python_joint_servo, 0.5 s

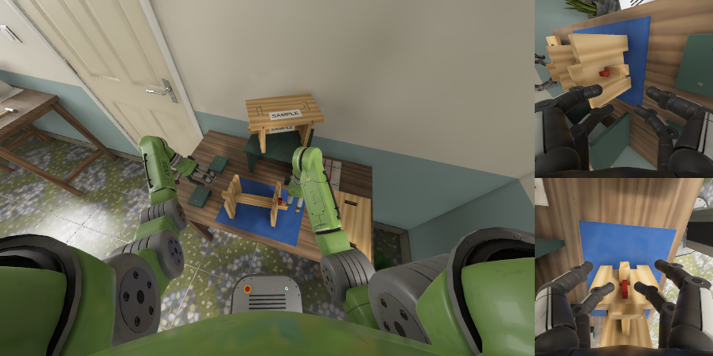R joints -11 -32 84 55 133 133 -26, 444 -113 165, 0 5 -100, -98 20 1, 86, tips 18 -51 147, 18 51 146, -18 23 147, -18 -23 146. L joints 24 32 10 55 111 -164 -48, 541 255 153, -13 -64 -76, 29 71 -64, 56, tips 18 36 136, 18 -36 136, -18 -23 146, -18 23 146. Torso joints 779. Base. Camera 105 0 833, 55 -1 -83, -1 -100 0
right.servo_j([-0.196, -0.567, 1.464, 0.958, 2.329, 2.329, -0.446])
right.gripper.move(0.086)
right.move_thumb(0.018, -0.051, 0.147)
right.move_index(0.018, 0.051, 0.146)
right.move_middle(-0.018, 0.023, 0.147)
right.move_ring(-0.018, -0.023, 0.146)
left.servo_j([0.416, 0.567, 0.168, 0.965, 1.935, -2.856, -0.832])
left.gripper.move(0.056)
left.move_thumb(0.018, 0.036, 0.136)
left.move_index(0.018, -0.036, 0.136)
left.move_middle(-0.018, -0.023, 0.146)
left.move_ring(-0.018, 0.023, 0.146)
torso.move(0.779)
base.move(0.000, 0.000, 0.000)

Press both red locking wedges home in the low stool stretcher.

right.servo_j([-0.193, -0.553, 1.423, 0.987, 2.331, 2.330, -0.448])
left.servo_j([0.264, 0.367, 0.464, 0.953, 1.690, -2.895, -1.364])
left.move_thumb(0.018, 0.035, 0.136)
left.move_middle(-0.018, -0.022, 0.146)
left.move_ring(-0.018, 0.022, 0.146)
torso.move(0.783)
base.move(0.000, 0.000, -0.001)
